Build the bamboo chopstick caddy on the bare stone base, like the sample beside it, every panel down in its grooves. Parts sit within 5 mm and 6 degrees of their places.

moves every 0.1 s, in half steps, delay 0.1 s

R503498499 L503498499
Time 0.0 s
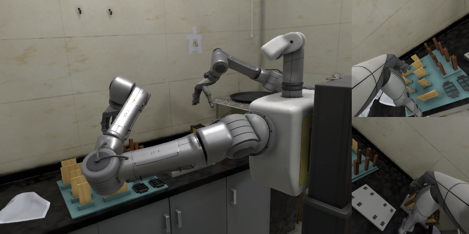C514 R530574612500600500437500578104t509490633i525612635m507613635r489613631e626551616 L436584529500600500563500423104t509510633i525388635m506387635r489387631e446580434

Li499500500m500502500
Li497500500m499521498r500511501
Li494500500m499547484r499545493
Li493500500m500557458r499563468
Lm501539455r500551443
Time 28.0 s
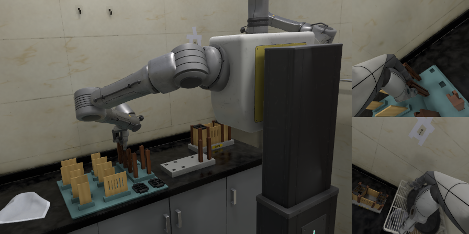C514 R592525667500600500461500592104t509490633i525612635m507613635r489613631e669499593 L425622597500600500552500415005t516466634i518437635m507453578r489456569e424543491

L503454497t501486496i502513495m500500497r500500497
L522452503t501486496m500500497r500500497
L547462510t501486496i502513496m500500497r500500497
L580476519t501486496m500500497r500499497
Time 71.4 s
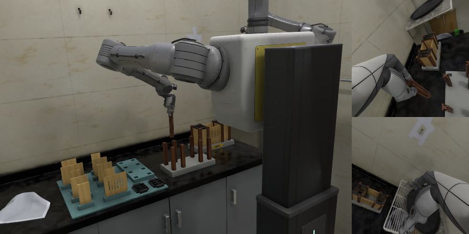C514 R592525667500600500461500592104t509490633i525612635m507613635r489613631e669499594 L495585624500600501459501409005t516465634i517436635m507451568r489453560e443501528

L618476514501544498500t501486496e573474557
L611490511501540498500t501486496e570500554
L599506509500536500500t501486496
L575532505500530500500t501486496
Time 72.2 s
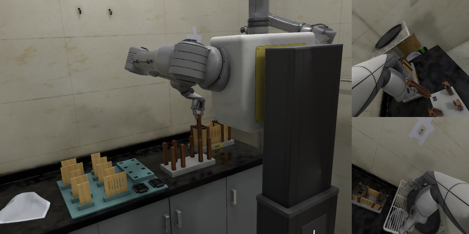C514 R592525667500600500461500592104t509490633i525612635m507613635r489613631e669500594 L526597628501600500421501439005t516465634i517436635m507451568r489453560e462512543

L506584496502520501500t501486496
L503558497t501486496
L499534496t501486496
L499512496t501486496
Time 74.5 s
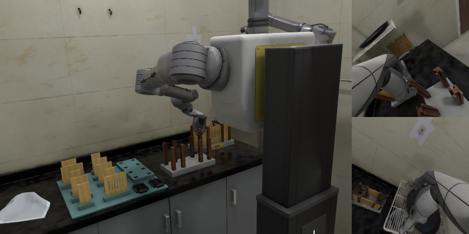C514 R592525667500600500461500592104t509490633i525612635m507613635r489613631e669500594 L526619628501600500415501447005t516465634i517436635m507451568r489453560e470535544

L501516496t501486496
Lt501486496
Lt501486496
L499498496t501486496
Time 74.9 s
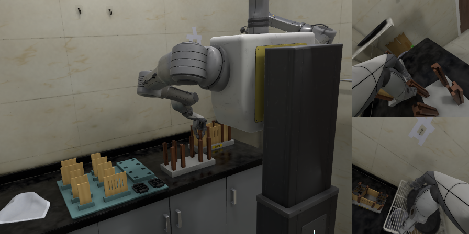C514 R592525667500600500461500592104t509490633i525612635m507613635r489613631e669500594 L527622629501600500415501447005t516465634i517436635m507451568r489453560e471536544

L499498496t501486496
Lt500493498i501507498
L501498496t500500499i500501500
Lt500501500i500499500
hold
L499496496t500501500i500499499
Li500499500
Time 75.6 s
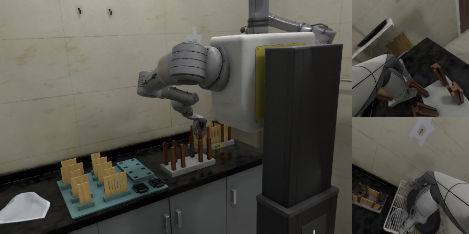C514 R592525667500600500461500592104t509490633i525612635m507613635r489613631e669500594 L527623628501600500415501447008t516468634i517434635m507451568r489453560e471536544

L499494497t499504500i499495500m500500501
L499492497t499506500i499493500m500499504r500502505
L499480496t499504500m500502507r500503507
L499464496t500501500i500497500m500502508r500503507
L489456490500496500500r500501505
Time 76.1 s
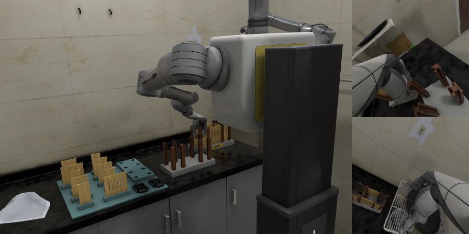C514 R592525667500600500461500592104t509490633i525612635m507613635r489613631e669500594 L527621629501600500415501448016t515472634i516428635m507451572r489456565e470535544

L471458481500492500500r500500504
L442468465500486500500t501497500i500504500m500500504e440456477
L414482449500476500500t501496500i500505500e420450462
L392494439500466500500i500505500e416446454
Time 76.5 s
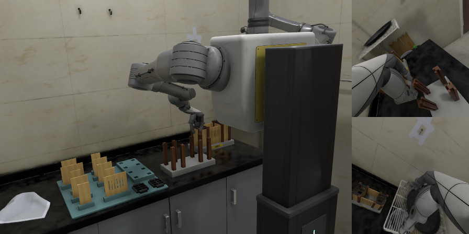C514 R593525667500600500461500592104t509490633i525612635m507613635r489613631e669500594 L520613625501600501418501443014t515471634i516428636m507453578r489457571e461526541

L385498435500462500500t500497500i500504500e415458441
L386498431500458500500t500497500e404500416
L389502430498456499500t500499501e401544394
L386500433499452497500t500497499i501505498m500500499e415556390
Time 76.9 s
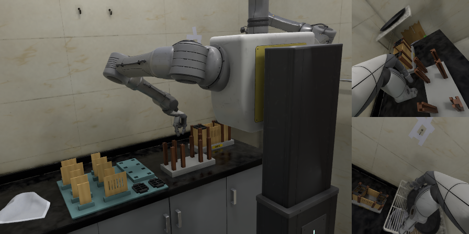C514 R593525667500600500461500592104t509490633i525612635m507613635r489613631e669500594 L494612610500600501440501420007t516466634i517434636m507453580r489456571e436521520

L383500434498450499500t500499500i500501500m499500500e429548388
L385502435500448500500t500499500i500499500e443540396
L385504435500448500500e453536397
L383506436500448500500e464532403
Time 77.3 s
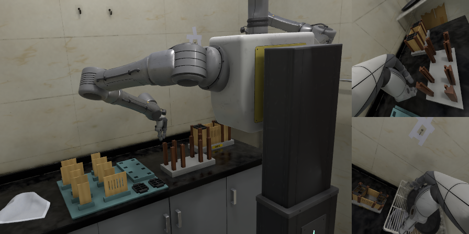C514 R592525667500600500461500592104t509490633i525612635m507613635r489613631e669500594 L473612598500600501468501405005t516465634i517435635m506453580r489456571e425528502

L383512436499448502500e472526410
L383516434497450501500
L383516434497452501500
L384516436500454500500
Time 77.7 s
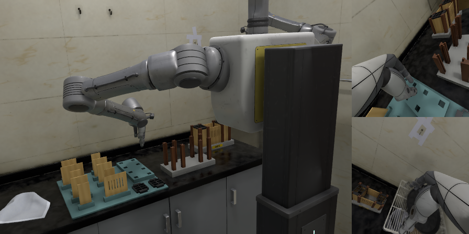C514 R592525667500600500461500592104t509490633i525612635m507613635r489613631e669500594 L448614584500600501505501400005t516465634i517435635m506453580r489456571e418533481

L384516436500454500500
L385516435499458502500e493498442
L391514437499464502500e494492451
L406510446499472502500e496494463
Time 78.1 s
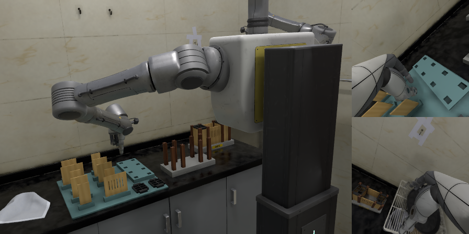C514 R592525667500600500461500592104t509490633i525612635m507613635r489613631e669500594 L424618571500600500537500407005t516465634i517435635m506453580r489456571e416535466

L430508459500480500500e498498474
L457504477500490500500
L482502490
hold
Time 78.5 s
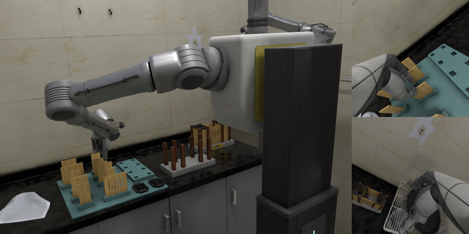C514 R592525667500600500461500592104t509490633i525612635m507613635r489613631e669500594 L408620562501600500551500414005t516465634i517435635m506453580r489456571e415533458

hold
L501498498
hold
L501500498
hold
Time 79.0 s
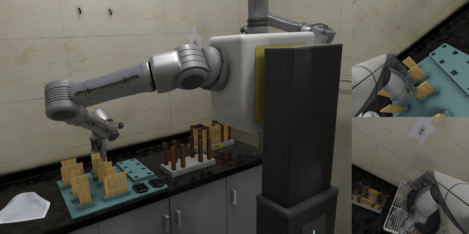C514 R592525667500600500461500592104t509490633i525612635m507613635r489613631e669500594 L408620562500600500551500414005t516465634i517435635m506453580r489456571e415533458

hold
hold
L503514499
L504532499t500499500
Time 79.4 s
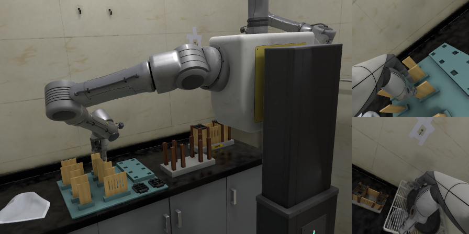C514 R592525667500600500461500592104t509490633i525612635m507613635r489613631e669500594 L408620562500600500551500414005t516465634i517435635m506453580r489456571e415533458

L503544499500498500500t501495500i500503500
L503542499
L501526498t501496500i500503500
Lt500496500i500503500
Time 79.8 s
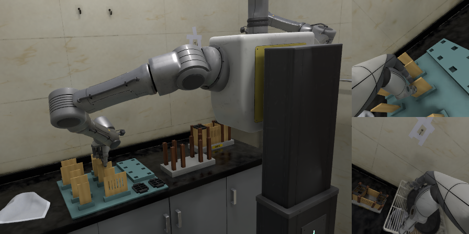C514 R592525667500600500461500592104t509490633i525612635m507613635r489613631e669500594 L408629562500600500552499414000t517461634i517437635m506453580r489456571e416539460

Lt500496500i500503500
Lt501496500i501504500
Lt500496500i500502500
Lt501491497i502509497m500500499r500500499
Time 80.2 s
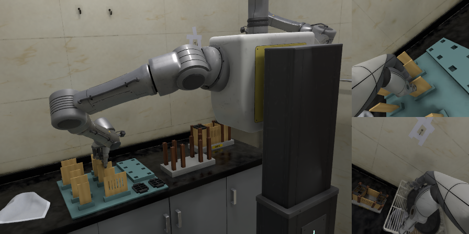C514 R592525667500600500461500592104t509490633i525612635m507613635r489613631e669500594 L408629562500600500552500414000t517457635i518440636m506453580r489456571e417540460

L501496498t502481492i503519492m501500496r500500497
L501476498t503474487i505526487
L503454499t503475488m500500497r500500497
L519442507502506501500t503474488i505526487m500500497r500500497e490462503
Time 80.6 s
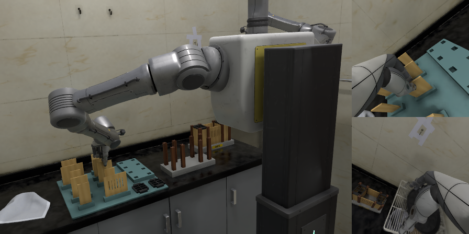C514 R592525667500600500461500592104t509490633i525612635m507613635r489613631e669500594 L408625562500600500552500414000t518455634i518441635m507453576r489456568e416537459

L543442517500512500500t503474488m500500497r500500497
L570440531500520500500t503474488m500500497r500500497
L592440540500528500500t503474488m500500497r500499497
L601442544502534501500t503474488m500500497r500499497
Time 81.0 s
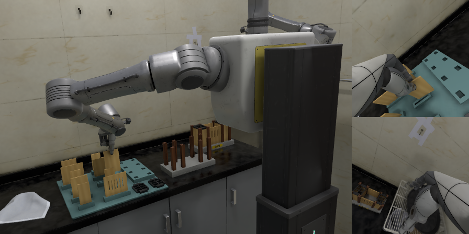C514 R592525667500600500461500592104t509490633i525612635m507613635r489613631e669500594 L422612569499600501539501408000t518455634i518441635m507453573r489456564e415531463

L603442544502536501500t503474488m500500497r500499497e500474549
L601444544502538501500t503474488m500500497r500499498e501468553
L601442544501542498500t503474488m500499497r500499499
L603442544501544498500t503474488r500498499
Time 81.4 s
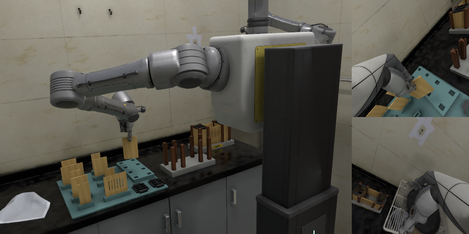C514 R592525667500600500461500592104t509490633i525612635m507613635r489613631e669500594 L441602577499600502516502401000t518455634i518441635m507452569r489455561e415527470

L603444544503546499500t503474488
L605450545503546499500t503474488
L607460546503546499500t503474488e522460584
L608474548503546499500t503474488e529468588
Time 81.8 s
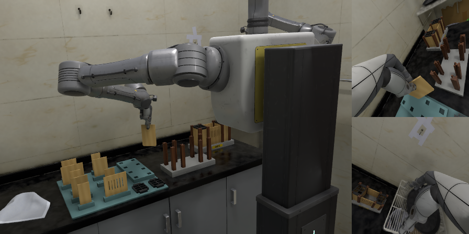C514 R592525667500600500461500592104t509490633i525612635m507613635r489613631e669500594 L466591589500600504478503403000t518455634i518441635m507452568r489453560e418518488

L610484549501546496500t503474488
L612492550501546496500t503474488
L612494550503546499500t503474488
L613492548503544499500t503474488
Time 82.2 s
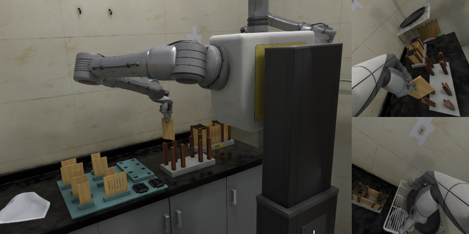C514 R592525667500600500461500592104t509490633i525612635m507613635r489613631e669499594 L490589601502600504446504416000t518455634i518441635m507452568r489453560e427513508

L613492548503542497500t503474488
L613494548501538496500t503474488
L612494550503536499500t503474488
L607494546503532499500t503474488
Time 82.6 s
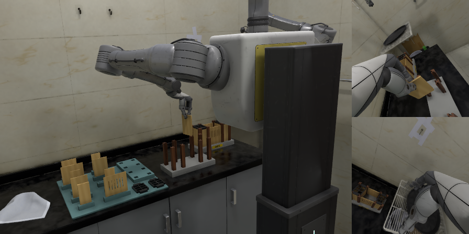C514 R593525667500600500461500592104t509490633i525612635m507613635r489613631e669499594 L511588611505600503426506433000t518455634i518441635m507452568r489453560e438509524

L598494541501528498500t503474488e580518568
L572500529501520498500t503474488
L547506516502512501500t503474488
L520514505t503474488
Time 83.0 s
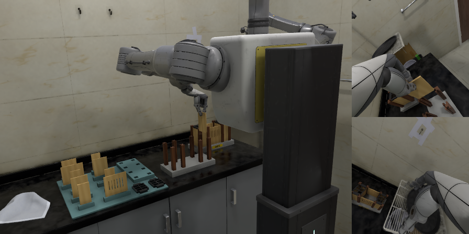C514 R593525667500600500461500592104t509490633i525612635m507613635r489613631e669500594 L530588619506600503415507447000t518455634i518441635m507452568r489453560e454511538

L505518498t503474488i505526487
L499512496501500498500t503474488
L499504497t503474488
Lt503474488
